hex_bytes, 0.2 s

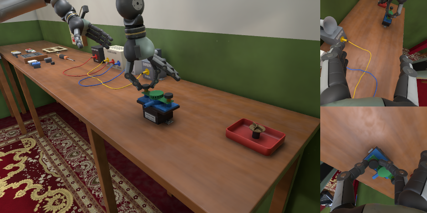R -58 235 641, 10 99 1, 99 -10 5, 23, tips 0 -22 145, 23 102 129, 0 19 147, -23 102 129. L -284 145 924, 63 59 -50, -56 -9 -82, 126, tips 0 76 145, 23 -74 147, 0 -74 147, -23 -74 147. Base. Camera 335, -2 44 90, 100 5 0

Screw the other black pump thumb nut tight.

8068018027F67FF7F2F398008138008008008008007D97F4800800800800800800800800800000800800800800800800800800800800800800800800800
